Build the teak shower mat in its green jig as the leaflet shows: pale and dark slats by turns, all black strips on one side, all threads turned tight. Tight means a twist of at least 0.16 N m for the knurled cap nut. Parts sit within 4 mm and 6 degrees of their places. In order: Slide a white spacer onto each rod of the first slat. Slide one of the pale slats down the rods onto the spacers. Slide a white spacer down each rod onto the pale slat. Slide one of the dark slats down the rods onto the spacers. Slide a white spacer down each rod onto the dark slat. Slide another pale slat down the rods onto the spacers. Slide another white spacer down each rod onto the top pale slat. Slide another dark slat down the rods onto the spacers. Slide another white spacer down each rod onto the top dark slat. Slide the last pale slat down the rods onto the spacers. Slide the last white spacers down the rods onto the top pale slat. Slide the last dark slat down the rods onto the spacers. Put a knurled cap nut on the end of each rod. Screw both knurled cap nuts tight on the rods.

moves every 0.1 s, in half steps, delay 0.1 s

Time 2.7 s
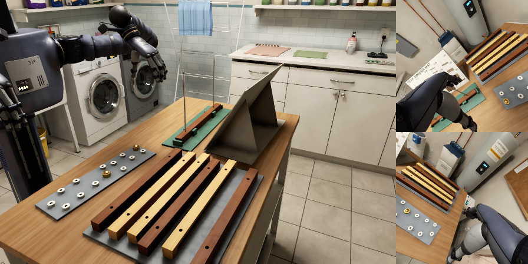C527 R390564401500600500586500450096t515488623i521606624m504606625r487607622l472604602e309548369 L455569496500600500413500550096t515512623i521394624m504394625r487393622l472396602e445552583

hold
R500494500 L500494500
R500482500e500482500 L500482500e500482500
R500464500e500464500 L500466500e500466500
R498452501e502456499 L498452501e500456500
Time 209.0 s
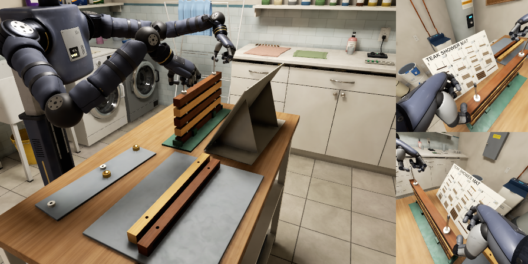C527 R490575490498592539600500506019t517523606i517570608m506543574r490540566l479539560e411572427 L528575569472592473431500572019t517477606i517430608m506456574r490460566l479461560e453547626

R500500500
hold
Rt500500501i500501502m500500501
Rt500495509i500508511m499501512
Rt502483516i501522516m498511532
Rt499472515i504528513m499540546
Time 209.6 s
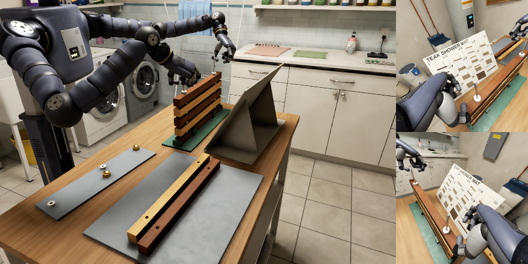C527 R490575490498592539600500506025t517520612i517576616m506543582r490540566l479539560e411572427 L528575569472592473431500572019t517477606i517430608m506456574r490460566l479461560e453547626

Rt500472508i506524505m501559537
Rt498482501i506512500m502544517
Rt498492499i503505499m502525502
Rm500510499
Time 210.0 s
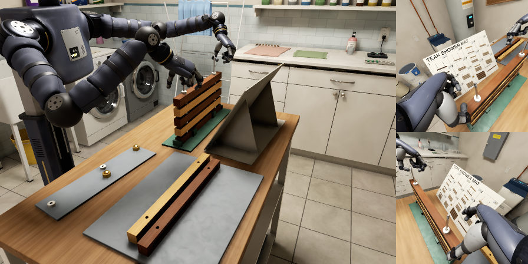C527 R490575490498592539600500506096t517489624i523605625m506598626r490540566l479539560e411572427 L528575569472592473431500572019t517477606i517430608m506456574r490460566l479461560e453547626

hold
R500498494498502501500t499508501i500488501m500489500 L499492498
R499494481496506502500t500516501i500485501m500488500 L498480496497502499500
R498492458492512501500t500515501i500487500m500488500 L494460492495504498500
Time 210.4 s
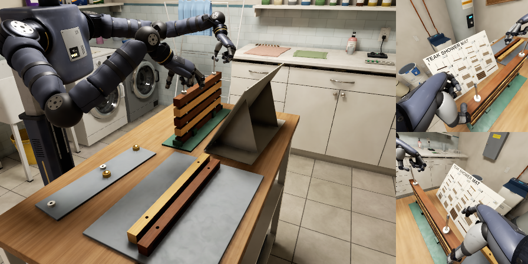C527 R490575489498592538600500505090t515493624i523598626m506598625r490540566l479539560e411571426 L528574569472592473431500572019t517477606i517430608m506456574r490460566l479461560e453546626

R500492431487518501500t500512500i500488500m500488500 L489438485492506497500
R501502413485520500500t500513500i500487500m500488500 L482426473491508495500
R501520407485520500500t500513500i500487500m500488500 L474426459490512496500
R505542412486518502500t500512500i500488500m500488500 L462440444490514497500
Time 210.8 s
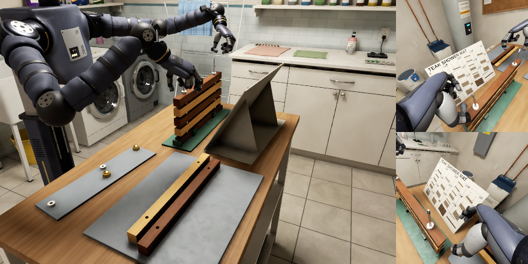C527 R490575473502596529600500492056t515511624i523581625m506583625r490540566l479539560e405568420 L525560564473591469435507576019t517477606i517430608m506456574r490460566l479461560e454543626

R509558421486514502500t500509500i500495500m500490500 L453460433490516497500
R509572432487510501500t500502500i500496500m500495500 L447482429491516499500e501506497
R507578439490508502500t500502500i500498500m500497500 L444498428491516499500
R505580439490508502500t500502500i500497500l500500499 L444504426493516499500
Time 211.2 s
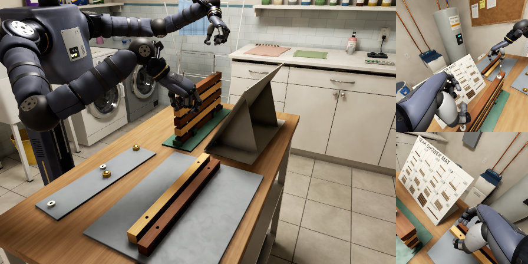C527 R492589456503598520598500482037t515520625i523573625m506573625r490540566l479539560e397571416 L514553549470589466445513582019t517477606i517430608m506456574r490460566l479461560e454544625

R502576436490510502500t501512498i500494499m500494498r500501498l500500498 L447508422493514499500
R496568428490512502500t500504499i500498499m500498499r500501500l500501500e471504486 L448512420493512499500
R491560419488516503500t500498500i500501500m500501500r500500501l500500501e470498484 L448514422491510499500
R484548414488520503500i500503501m500503501l500500501 L448514422491508499500
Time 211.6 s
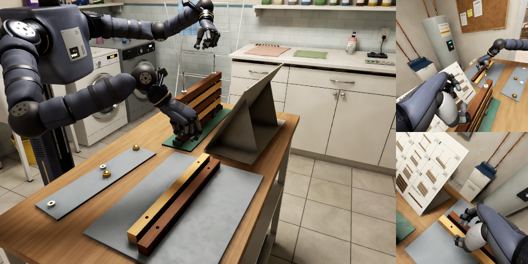C527 R492605440502599512596501474026t516527623i523568624m506569624r490541565l479539559e391572414 L502555532468588465454518587019t517477606i517430608m506456574r490460566l479461560e455549620

R480536413488522503500 L451516423491506499500
R478526416488520503500 L457516427493504499500e502518480
R480516426489518505500 L464516439493502499500e503514481
R484510446493516503500 L473510455495502498500e502512484
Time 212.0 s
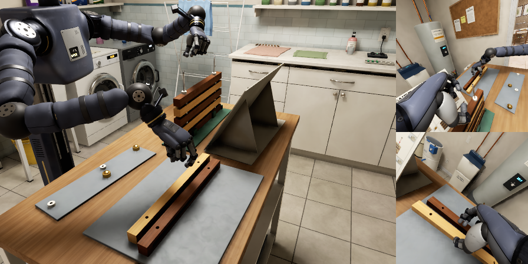C527 R487613421501600503591500459034t515522624i523571626m506571625r490540566l479539560e385571411 L492558515467586461458524588019t517477606i517430608m506456574r490460566l479461560e456553615

R488504466494510502500 L482506473496502500500e502508488
R493502483496504502500 L490504487
R498500494
L500500500
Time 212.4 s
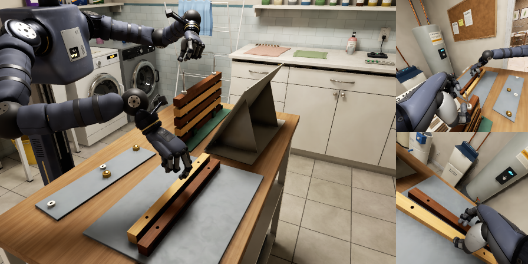C527 R485614414500600500588500453034t515522624i523571626m506571625r490540566l479539560e384571410 L488560509467585459459526587019t517477606i517430608m506456574r490460566l479461560e457554614

hold
hold
L500500500
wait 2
R498514501
R498528501
R496540502502502499500
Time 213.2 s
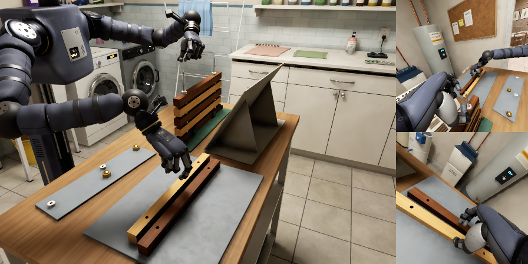C527 R485616414500600500588500453034t515522624i523571626m506571625r490540566l479539560e383572410 L488560509467585459459526587019t517477606i517430608m506456574r490460566l479461560e457554614

R496544502
R496536502
R496524502
R495514504
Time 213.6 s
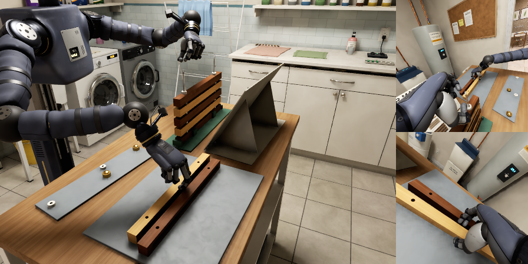C527 R484624414500600500588500453034t515522624i523571626m506571625r490540566l479539560e382574411 L488560509467585459459526587019t517477606i517430608m506456574r490460566l479461560e457554614

R493512505
R493510503
R493510503
hold
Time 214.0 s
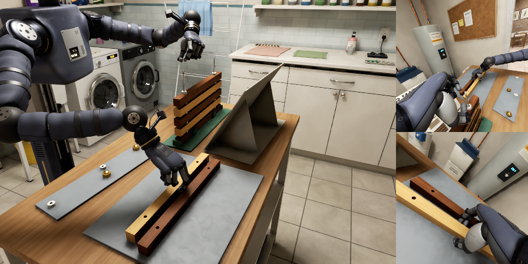C527 R483626415501600500588499453034t515522624i524571626m506572625r490540566l479539560e381575411 L488560509467585459459526587019t517477606i517430608m506456574r490460566l479461560e457554614

hold
hold
Rt500505500m500495500
hold
Rt500505500
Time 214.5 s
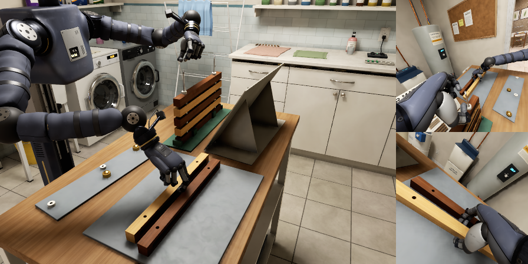C527 R483626415501600500588499453032t515524624i524572626m506572625r490540566l479539560e381575411 L488560509467585459459526587019t517477606i517430608m506456574r490460566l479461560e457554614

Rt500504500m500501500
Rt500504500
hold
Rt500499500i500499500
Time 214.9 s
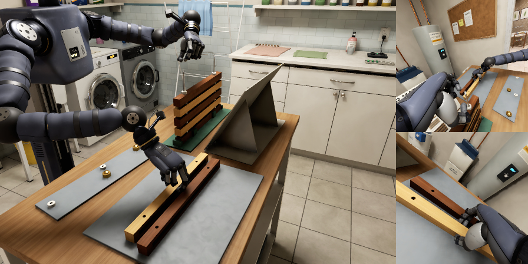C527 R483626415501600500588499453028t515529624i523571626m506573625r490540566l479539560e381575411 L488560509467585459459526587019t517477606i517430608m506456574r490460566l479461560e457554614

Rt501513496i499492498m500492498r500500498l500500499
Rt502527489i499485496m500485495r500500497l501500497
Rt504536483i498481494m499481493r500500497
Rt504534484i498481494r500500497l501501497
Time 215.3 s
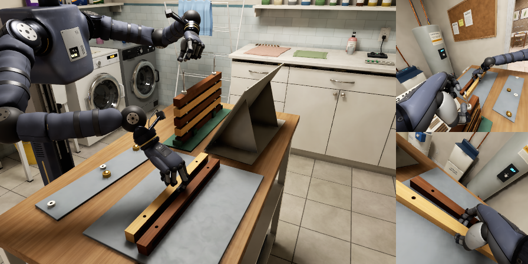C527 R483626415501600500588499453022t515532623i524569625m506570624r490540564l479539558e381575411 L488560509467585459459526587019t517477606i517430608m506456574r490460566l479461560e457554614

Ri498480494r500500497
R497508499r500500497l501500498
Rr500500497l500500498
hold
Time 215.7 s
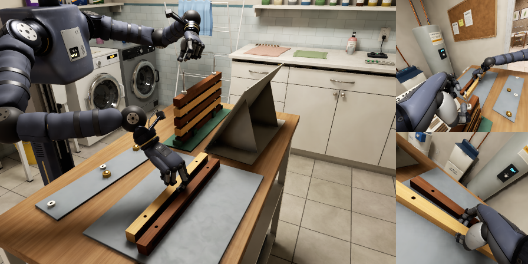C527 R483626415501600500588499453022t515532623i524569625m506570624r490540561l479540555e381575411 L488560510467585459459526587019t517477606i517430608m506456574r490460566l479461560e457554614

Rl501499500
Rr500501499
hold
Rl501499500
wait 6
R497492499
R497474499
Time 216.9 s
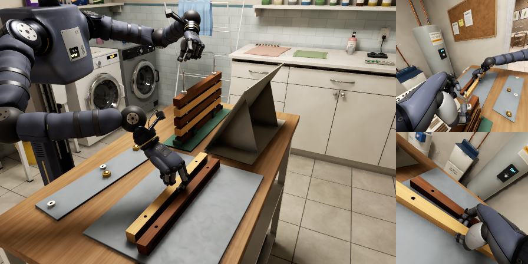C527 R483626415501600500588499453022t515532623i524569625m506570624r490541559l480538554e381575411 L488560510467585459459526587019t517477606i517430608m506456574r490460566l479461560e457554614

R502452499
R501436502500498500500l499500500
R503424507500488500500
R508420510500474500500
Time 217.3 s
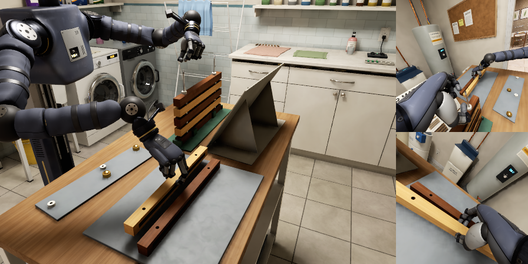C527 R483615415500600500589500454022t515532623i524569625m506569624r490541559l479538554e381570409 L488560509467585459459526587019t517477606i517430608m506456574r490460566l479461560e457554614

R514418518500456500500e509460485
R518416523500442500500
R521414524500436500500
R521414526500436500500
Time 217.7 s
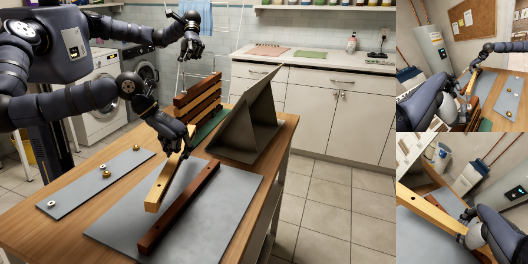C527 R486597419500600500599500489022t515532623i524569625m506569624r490541559l479538554e385563407 L488560509467585459459526587019t517477606i517430608m506456574r490460566l479461560e457554614

R520414528500436500500
R517412525500436500500
R508408520502436499500
R498404516502436499500
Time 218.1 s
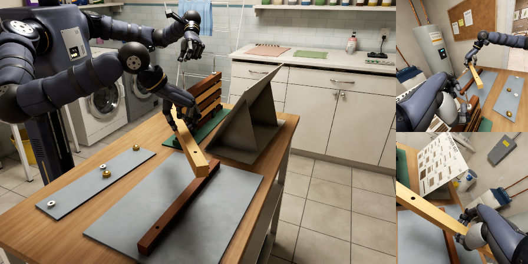C527 R490578425500600500593500537022t515532623i524569625m506569624r490541559l479538554e396556409 L488560509467585459459526587019t517477606i517430608m506456574r490460566l479461560e457554614

R487400510500438500500
R476402505500440500500
R470420512500438500500
R471444518498438501500
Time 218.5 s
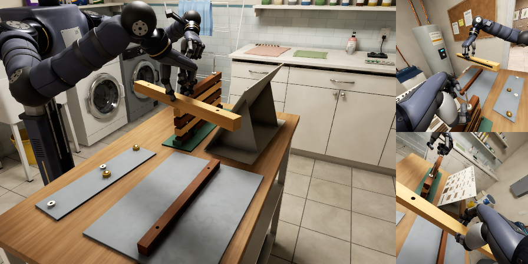C527 R486557427500600501565499576022t515532623i524569625m506569624r490541559l479538554e407546413 L488560509467585459459526587019t517477606i517430608m506456574r490460566l479461560e457554614

R472468527498436501500e526466515
R474486532500436500500e516464508
R476496536500436500500e516464508
R475498538501436502500e513464510
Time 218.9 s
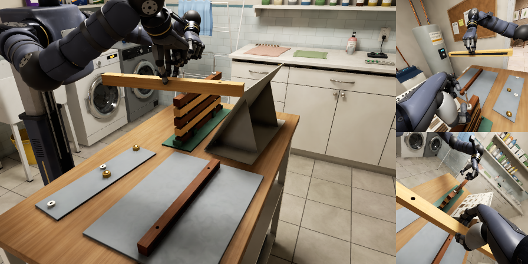C527 R481551433500600500521500598022t515532623i524569625m506569624r490541559l479538554e411539416 L488560509467585459459526587019t517477606i517430608m506456574r490460566l479461560e457554614

R475500538501436502500e517466510
R476500536498438501500e513464512 Le500500500
R479500532498446501500e506456508
R481500527501454502500e503452507
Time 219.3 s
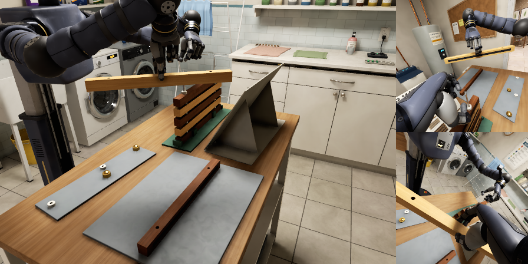C527 R475551442500600499473501596022t515532623i524569625m506569624r490541559l479538554e414530418 L488560509467585459459526587019t517477606i517430608m506456574r490460566l479461560e457554614

R486498519503468501500e505462507
R492498512500480500500e502476506
R496500506e503488503
Re500496500
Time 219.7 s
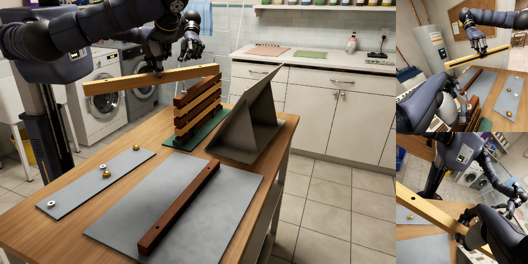C527 R473551445500600500453500588022t515532623i524569625m506569624r490541559l479538554e414524419 L488560509467585459459526587019t517477606i517430608m506456574r490460566l479461560e457554614

hold
hold
hold
hold
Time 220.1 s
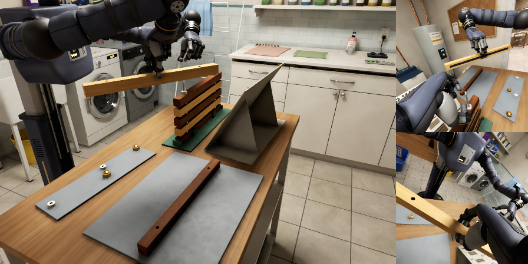C527 R473551445500600500453500588022t515532623i524569625m506569624r490541559l479538554e414524419 L488560509467585459459526587019t517477606i517430608m506456574r490460566l479461560e457554614

R499496503
hold
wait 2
B500500503
B500500512
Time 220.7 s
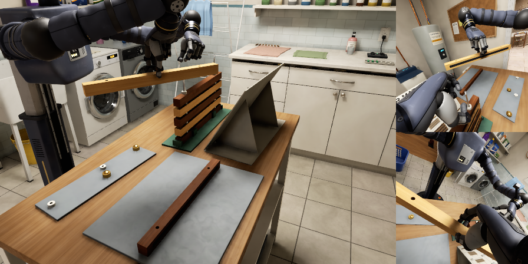C527 R473551446500600500453500588022t515532623i524569625m506569624r490541559l479538554e414524419 L488560509467585459459526587019t517477606i517430608m506456574r490460566l479461560e456554614

R499498503500498500500 B500500525
R500498506 B500500539
L501500508 B500500550
B500500559
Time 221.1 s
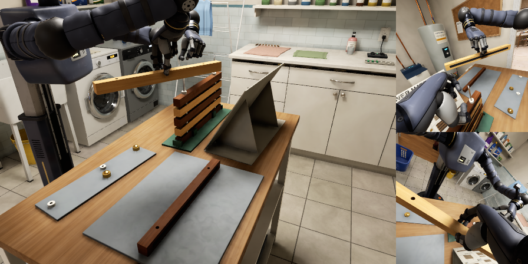C527 R481551457500600500445500583022t515532623i524569625m506569624r490541559l479538554e427524426 L490560521471585457451526583019t517477606i517430608m506456574r490460566l479461560e447554625

R500498504 B500500566
B500500571
L498498501 B500500573
B500500573
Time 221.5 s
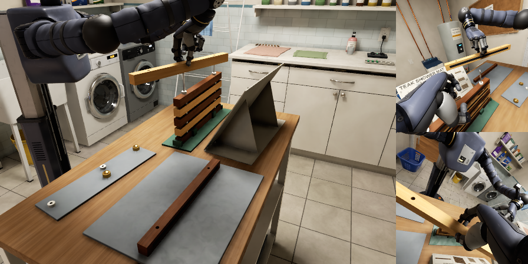C527 R495551485500600500429500570022t515532623i524569625m506569624r490541559l479538554e450524445 L491560551481585451435526571019t517477606i517430608m506456574r490460566l479461560e427554643

R499496503 B500500570
B500500565
R499498498 B500500557
R498498496 B501500548
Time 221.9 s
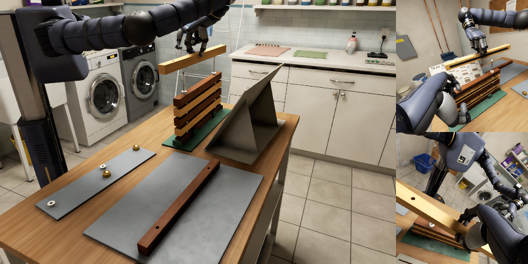C527 R503551517500600499416500554022t515532623i524569625m506569624r490541559l479538554e466524467 L485560580491585448421526556019t517477606i517430608m506456574r490460566l479461560e404554656

B501500536
R500498496 L500500496 B500500524
B500500511
R498498494 L500500494
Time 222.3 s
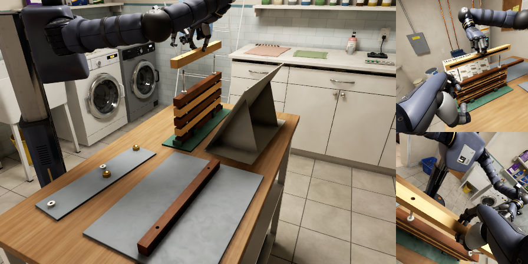C527 R505551532500600499411500545022t515532623i524569625m506569624r490541559l479538554e472524476 L481560593497585448416526548019t517477606i517430608m506456574r490460566l479461560e395554660

hold
hold
R500498500
hold
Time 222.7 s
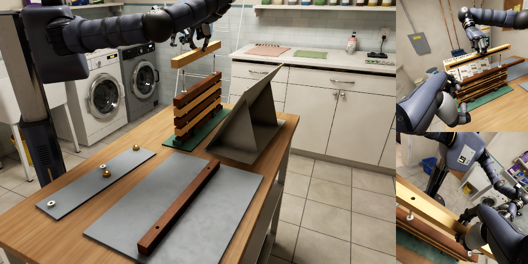C527 R505551531500600500411500545022t515532623i524569625m506569624r490541559l479538554e472524476 L481560592496585448416526548019t517477606i517430608m506456574r490460566l479461560e395554660

L498498501
hold
hold
hold
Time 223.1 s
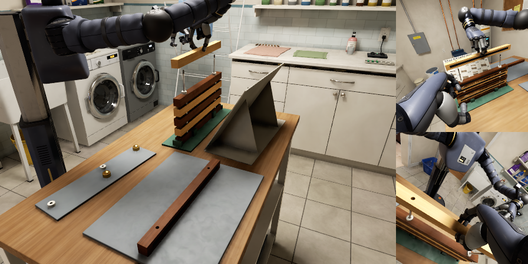C527 R505551531500600500411500545022t515532623i524569625m506569624r490541559l479538554e472524476 L481560592496585448416526548019t517477606i517430608m506456574r490460566l479461560e395554660

hold
Re497488497
Re497476497
Re494468496
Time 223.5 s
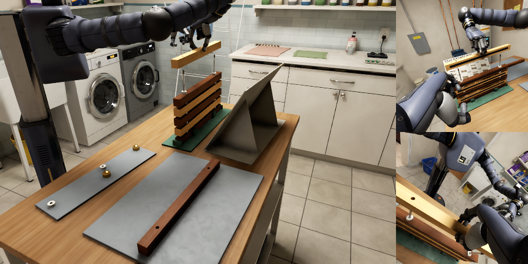C527 R505551531500600500411500545022t515532623i524569625m506569624r490541559l479538554e471521475 L481560592496585448416526548019t517477606i517430608m506456574r490460566l479461560e395554660

Re492464497
Re493466499
Re492466501
Re493466503
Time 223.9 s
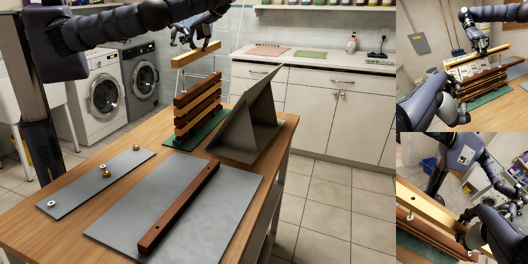C527 R505551531500600500411500545022t515532623i524569625m506569624r490541559l479538554e470514475 L481560592496585448416526548019t517477606i517430608m506456574r490460566l479461560e395554660

Re491466504
Re492466507
Re490468506
hold
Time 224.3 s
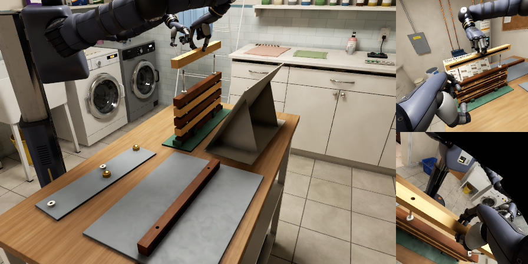C527 R505551531500600500411500545022t515532623i524569625m506569624r490541559l479538554e468507476 L481560592496585448416526548019t517477606i517430608m506456574r490460566l479461560e395554660

hold
hold
hold
R500504500
R498510501
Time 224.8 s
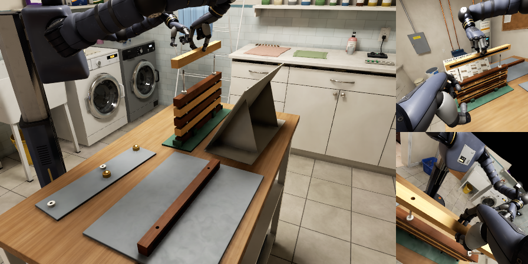C527 R505551531500600500411500545022t515532623i524569625m506569624r490541559l479538554e468506476 L481560592496585448416526548019t517477606i517430608m506456574r490460566l479461560e395554660

R498512501e502512495
R500510500e505516496
hold
hold
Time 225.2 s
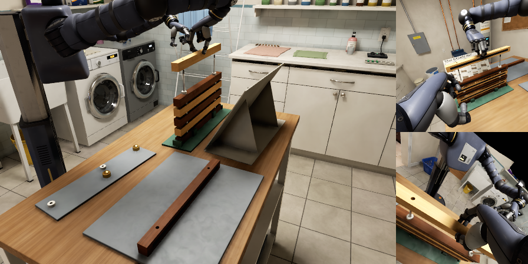C527 R505554531500600500411500545022t515532623i524569625m506569624r490541559l479538554e468509476 L481560592496585448416526548019t517477606i517430608m506456574r490460566l479461560e395554660

R497498499
hold
hold
hold
hold
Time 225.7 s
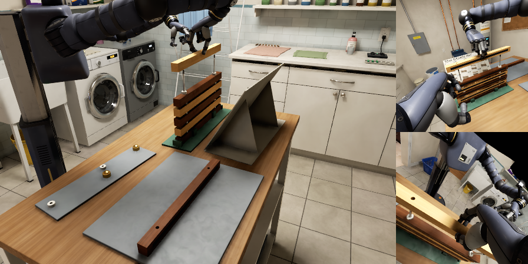C527 R505554531500600500411500545022t515532623i524569625m506569624r490541559l479538554e468509475 L481560592496585448416526548019t517477606i517430608m506456574r490460566l479461560e395554660

R504502498501502502500
R506504498501504502500
R504508498
R499510498
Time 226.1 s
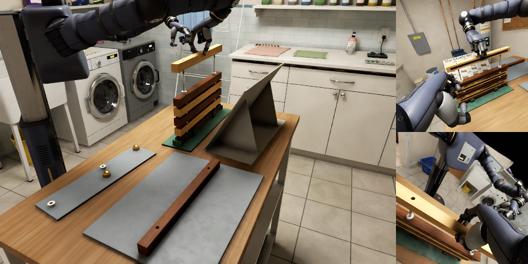C527 R506555531499600500411499547022t515532623i524569625m506569624r490541559l479538554e469510475 L481560592496585448416526548019t517477606i517430608m506456574r490460566l479461560e395554660

R497510499
R498508501
hold
hold
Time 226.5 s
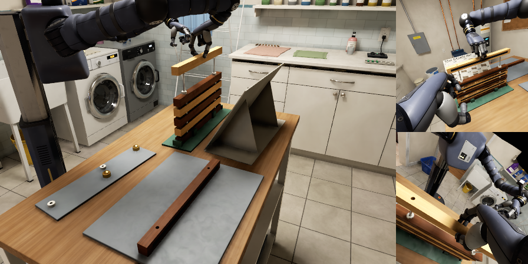C527 R505557531499600500411499546022t515532623i524569625m506569624r490541559l479538554e469511475 L481560592496585448416526548019t517477606i517430608m506456574r490460566l479461560e395554660

R500498500
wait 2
R498504501501500502500
R498512501
R499514498
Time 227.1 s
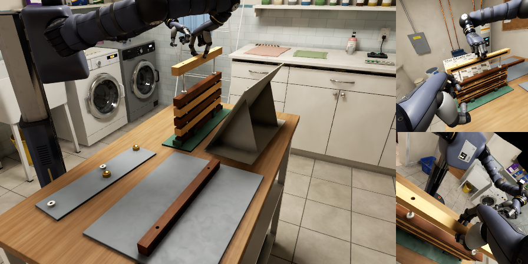C527 R505558531498600500411498546022t515532623i524569625m506569624r490541559l479538554e469512475 L481560592496585448416526548019t517477606i517430608m506456574r490460566l479461560e395554660

R499512498
R500506500
hold
R498498501
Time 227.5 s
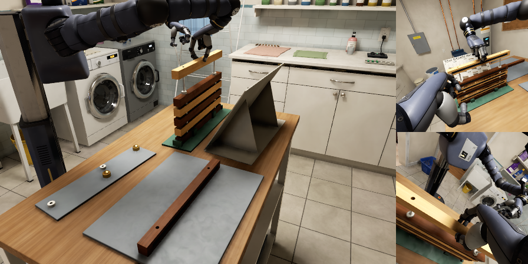C527 R506561531498600500412498547022t515532623i524569625m506569624r490541559l479538554e469513475 L481560592496585448416526548019t517477606i517430608m506456574r490460566l479461560e395554660

hold
hold
R500508500
R500520500
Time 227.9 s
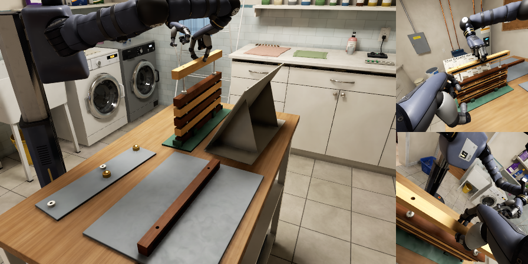C527 R505561531498600500411498546022t515532623i524569625m506569624r490541559l479538554e469513475 L481560592496585448416526548019t517477606i517430608m506456574r490460566l479461560e395554660

R498536501
R498548501e504514498
R499548498e504514498
R499540498e504514498
